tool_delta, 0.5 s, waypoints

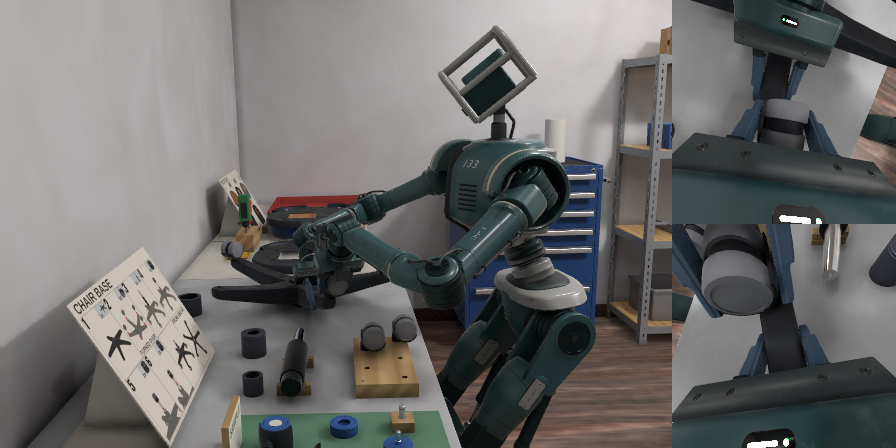R -47 519 1545, 21 73 -65, -95 0 -31, 42. L -19 464 1517, -14 81 57, 95 -5 30, 55. Base. Camera 1326, -1 20 98, 100 3 0

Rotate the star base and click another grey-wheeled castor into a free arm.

R494501507499500499490 L500499495499498498490 B500500500
